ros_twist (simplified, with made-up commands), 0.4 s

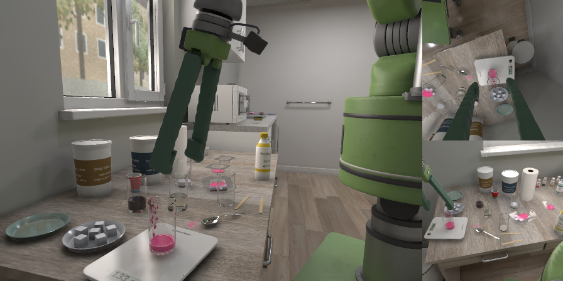R 350 609 986, 29 6 -96, -22 98 -1, 88. Camera 0 940 1084, 63 -76 -14, -77 -64 1

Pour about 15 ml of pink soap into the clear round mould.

twist: {linear: {x: 0.005, y: 0.002, z: -0.038}, angular: {x: 0.03, y: -0.12, z: 0.00}}
gripper: {position: 0.088}
